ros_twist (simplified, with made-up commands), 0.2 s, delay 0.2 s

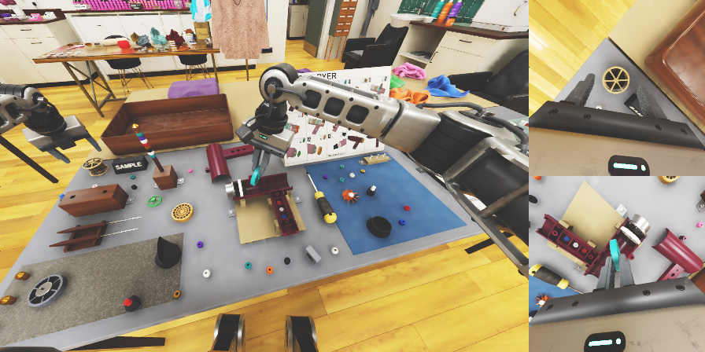R 452 24 128, -6 20 -98, 38 91 16, 10. L 552 607 85, 24 23 -94, 70 -71 0, 75. Base. Head 1 47. Camera 120 2 453, 68 2 -73, 2 -100 0

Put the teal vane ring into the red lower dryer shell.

right_twist: {linear: {x: 0.030, y: -0.032, z: -0.035}, angular: {x: -0.35, y: -0.19, z: 1.09}}
right_gripper: {position: 0.006}
left_twist: {linear: {x: 0.000, y: -0.002, z: 0.000}, angular: {x: 0.00, y: 0.00, z: 0.00}}
left_gripper: {position: 0.075}
cmd_vel: {linear: {x: 0.000, y: 0.000}, angular: {z: 0.00}}
head: {pan: 0.00, tilt: 0.00}
